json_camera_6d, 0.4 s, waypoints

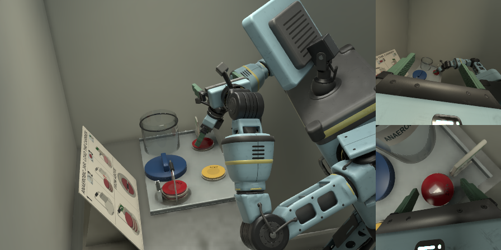R 60 48 2167, -37 73 57, 35 -46 82, 104. L 77 -119 1475, -31 -35 88, 93 -29 21, 110. Base. Camera 1098, -10 -88 -46
{"right": {"position": [0.060, 0.048, 2.167], "rotation": [-0.864, -0.497, 0.084, 0.346, -0.463, 0.816], "gripper": 0.104}, "left": {"position": [0.077, -0.119, 1.475], "rotation": [-0.184, -0.889, -0.419, 0.933, -0.292, 0.209], "gripper": 0.110}, "base": [0.000, 0.000, 0.000]}

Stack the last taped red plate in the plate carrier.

{"right": {"position": [0.061, 0.057, 2.165], "rotation": [-0.865, -0.496, 0.083, 0.344, -0.465, 0.816], "gripper": 0.104}, "left": {"position": [0.077, -0.119, 1.475], "rotation": [-0.185, -0.889, -0.419, 0.933, -0.293, 0.209], "gripper": 0.110}, "base": [-0.001, 0.000, 0.000]}
